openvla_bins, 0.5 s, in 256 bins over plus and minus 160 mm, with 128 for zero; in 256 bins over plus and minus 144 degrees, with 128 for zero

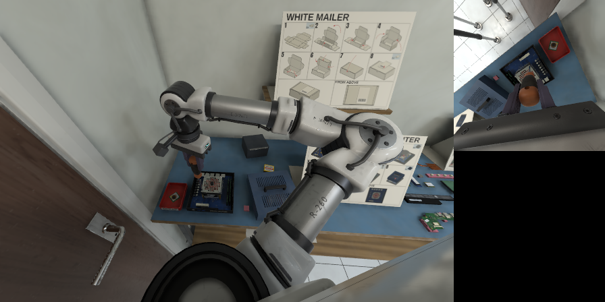R -103 44 496, 1 70 71, -90 -30 30, 31. Base. Head -16 45. Camera 621, 0 -71 -71

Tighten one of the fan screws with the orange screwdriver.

127 127 129 128 167 167 50 128 128 128 128 128
